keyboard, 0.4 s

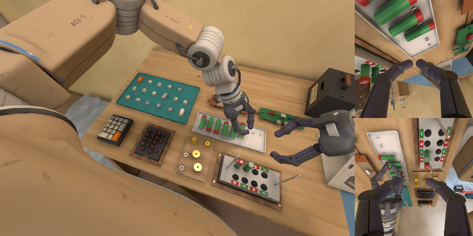R 251 348 159, -33 92 22, -46 5 -89, 43, tips 0 -30 146, 0 30 147. L 236 443 258, 55 80 -25, 66 -23 72, 4, tips 0 12 146, 0 -9 147. Base. Head 35 56. Camera 523, 0 83 56, 100 0 0

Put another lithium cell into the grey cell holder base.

R> d2 r7 w2 i1 e1 j2 x1 L> a3 f4 w3 q3 j3 z33 thumb 0 20 0 index 0 -23 0
